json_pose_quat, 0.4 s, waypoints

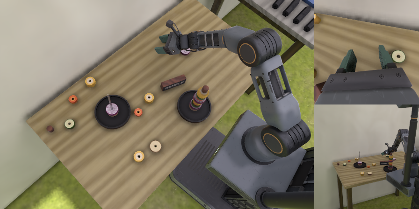R 673 -128 80, 76 29 -58, 35 -94 -1, 59. Base. Camera 332 453 1000, 17 -33 -93, -78 -62 8
{"arm": {"position": [0.673, -0.128, 0.080], "rotation": [0.087, -0.874, -0.155, -0.452], "gripper": 0.059}, "base": [0.000, 0.000, 0.000]}

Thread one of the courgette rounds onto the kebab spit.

{"arm": {"position": [0.688, -0.219, 0.075], "rotation": [0.048, -0.880, -0.088, -0.464]}}
